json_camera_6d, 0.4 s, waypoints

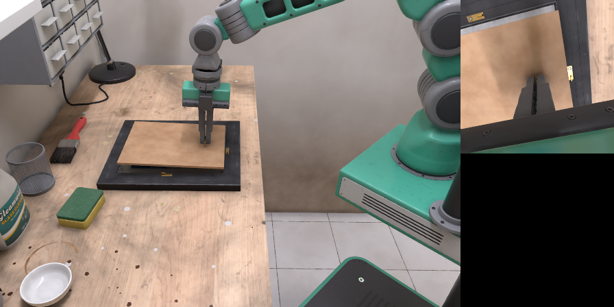R -63 -40 998, -5 83 55, 100 5 2, 3. Camera 612, 0 -81 -59
{"arm": {"position": [-0.063, -0.040, 0.998], "rotation": [0.007, -0.550, 0.835, 0.998, 0.050, 0.025], "gripper": 0.003}}

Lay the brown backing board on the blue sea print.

{"arm": {"position": [-0.066, -0.043, 1.006], "rotation": [0.009, -0.554, 0.832, 0.998, 0.055, 0.026], "gripper": 0.000}}
